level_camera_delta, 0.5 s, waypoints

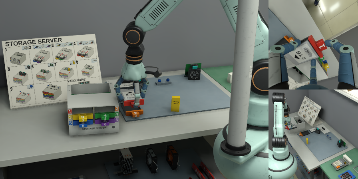R 10 605 1203, 1 100 2, -74 2 -68, 75, tips 0 -47 146, 37 22 146, -40 23 146. Base. Camera 763, 1 43 90, 100 -2 0

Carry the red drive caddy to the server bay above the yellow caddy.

R380509392501504501485t500516497i484490496m518485495 B500500500
